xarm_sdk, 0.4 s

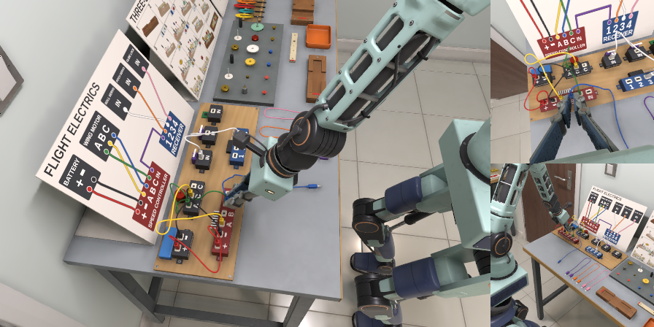R 558 107 97, 50 -1 -86, 0 -100 1, 8. Base. Camera 478 473 764, 8 -57 -82, -99 -13 -1
arm.set_servo_cartesian([557.7, 107.5, 96.6, 179.1, -30.2, 0.3])
arm.set_gripper_position(49)
base.move(0.0, 0.0, 0.0)

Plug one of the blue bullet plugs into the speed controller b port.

arm.set_servo_cartesian([566.3, 113.0, 76.8, 179.9, -32.3, -0.1])
arm.set_gripper_position(0)
base.move(0.1, 0.0, 0.0)
